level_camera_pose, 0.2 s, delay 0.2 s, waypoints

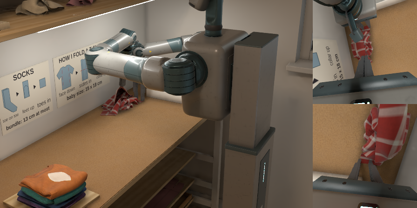R -97 873 2256, 0 100 0, -87 0 50, 30. L -174 740 2117, -14 96 23, 83 24 -50, 1. Base. Camera 892, 0 37 93, 100 1 0
R476718814500600500413500550030 L456685779486596523583524450001 B500500500

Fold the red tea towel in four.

R476720814 L456685779487596523583524449001
